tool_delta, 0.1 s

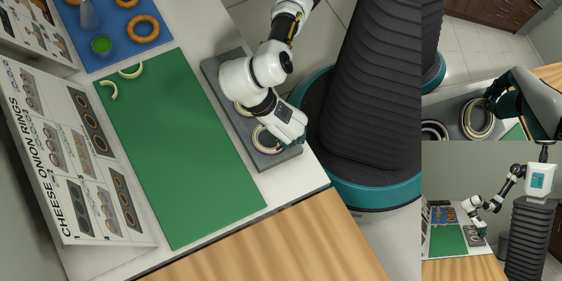R 167 1206 574, 0 100 0, 93 0 -37, 0, tips 15 39 124, 24 53 126, 6 54 125, -10 43 56, -22 41 51. Base. Camera 2065, 1 91 42, 100 -1 0

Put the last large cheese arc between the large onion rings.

R500500509500500499500t501506498i498496498m500498498r500500500l501499501 B500500500
